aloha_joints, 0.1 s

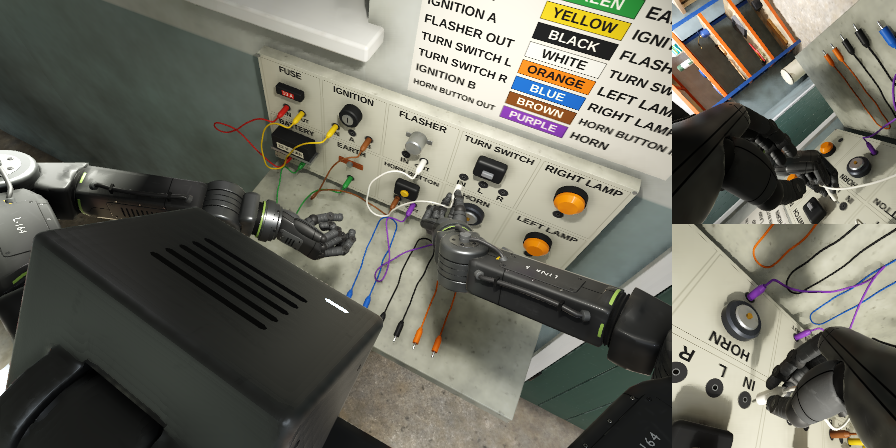R joints 93 33 -115 112 17 -49 -66, 593 -44 220, 98 20 4, -3 31 -95, 3, tips 12 29 104, 21 44 105, 5 46 105, -8 36 47, -18 35 43. L joints 70 74 -92 137 71 -10 -93, 427 100 245, 87 -43 -24, 49 84 25, 21, tips 12 -22 104, 20 -56 106, 5 -56 105, -9 -33 56, -18 -33 50. Torso joints 764. Base. Camera 79 -82 868, 47 26 -84, 48 -88 -1
[1.222, 1.298, -1.599, 2.397, 1.233, -0.177, -1.627, 0.26, 0.012, -0.022, 0.104, 0.020, -0.056, 0.106, 0.005, -0.056, 0.105, -0.009, -0.033, 0.056, -0.018, -0.033, 0.050, 1.619, 0.581, -2.003, 1.955, 0.305, -0.863, -1.144, 0.04, 0.012, 0.029, 0.104, 0.021, 0.044, 0.105, 0.005, 0.046, 0.105, -0.008, 0.036, 0.047, -0.018, 0.035, 0.043, 0.764, 0.000, 0.000, 0.000]

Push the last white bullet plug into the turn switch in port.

[1.222, 1.298, -1.599, 2.397, 1.234, -0.177, -1.628, 0.27, 0.012, -0.022, 0.104, 0.019, -0.056, 0.106, 0.005, -0.056, 0.105, -0.009, -0.033, 0.056, -0.018, -0.033, 0.049, 1.619, 0.582, -2.003, 1.956, 0.306, -0.862, -1.143, 0.00, 0.013, 0.038, 0.101, 0.019, 0.040, 0.103, 0.005, 0.042, 0.103, -0.008, 0.035, 0.047, -0.018, 0.035, 0.043, 0.764, 0.000, 0.000, 0.000]
